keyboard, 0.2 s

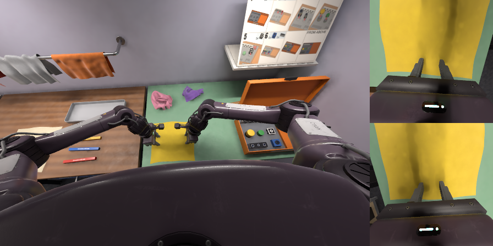R 13 688 260, -25 97 -1, -7 0 100, 40. L -158 688 250, 25 97 2, 7 0 -100, 40. Base. Head -6 62. Camera 709, 0 88 47, 100 0 0

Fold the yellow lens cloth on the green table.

R> f2 L> f2
